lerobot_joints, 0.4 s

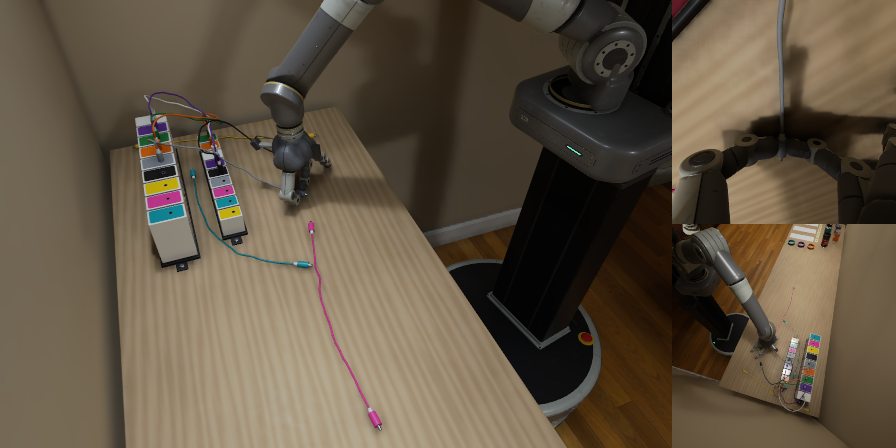R joints 28 57 -8 89 0 45 84, 545 -322 3, -4 5 -100, -75 -67 0, 6, tips 0 -18 157, 30 123 158, 0 11 159, -30 122 159. Torso joints 835. Base. Camera 929 532 813, -35 -62 -70, -87 50 0
{"j1.pos": 28.5, "j2.pos": 56.8, "j3.pos": -7.6, "j4.pos": 89.2, "j5.pos": 0.3, "j6.pos": 44.7, "j7.pos": 84.1, "grip.pos": 4, "thumb_x.pos": 0.0, "thumb_y.pos": -18.5, "thumb_z.pos": 156.7, "index_x.pos": 30.3, "index_y.pos": 123.0, "index_z.pos": 158.1, "middle_x.pos": 0.0, "middle_y.pos": 11.2, "middle_z.pos": 158.9, "ring_x.pos": -30.3, "ring_y.pos": 121.8, "ring_z.pos": 159.4, "t1.pos": 835.0, "forward.pos": 0.0, "left.pos": 0.0, "turn_left.pos": 0.0}

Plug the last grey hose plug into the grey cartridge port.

{"j1.pos": 27.8, "j2.pos": 52.7, "j3.pos": -8.6, "j4.pos": 90.5, "j5.pos": -0.7, "j6.pos": 48.1, "j7.pos": 83.3, "grip.pos": 0, "thumb_x.pos": 0.0, "thumb_y.pos": 3.0, "thumb_z.pos": 143.8, "index_x.pos": 30.3, "index_y.pos": 109.0, "index_z.pos": 168.6, "middle_x.pos": 0.0, "middle_y.pos": -21.2, "middle_z.pos": 134.6, "ring_x.pos": -30.3, "ring_y.pos": 109.6, "ring_z.pos": 169.0, "t1.pos": 834.9, "forward.pos": 0.1, "left.pos": 0.0, "turn_left.pos": 0.0}
